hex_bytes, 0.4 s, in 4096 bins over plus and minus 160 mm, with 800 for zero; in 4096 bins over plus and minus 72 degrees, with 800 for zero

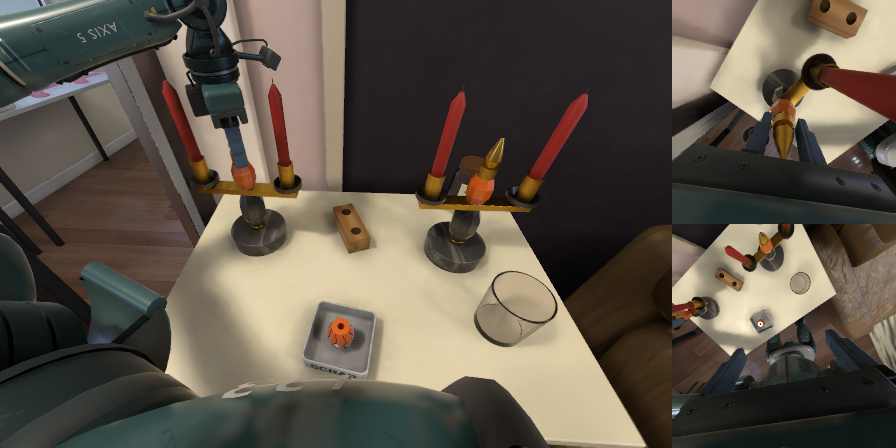R 170 -36 193, 0 100 0, 90 0 -43, 110. L -167 247 420, 0 100 0, 40 0 -92, 34. Base. Head 26 45. Camera 455, 0 70 71, 100 0 0

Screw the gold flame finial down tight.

8008008008008008000007FA7FA8007F880A2C0B19800800800800800
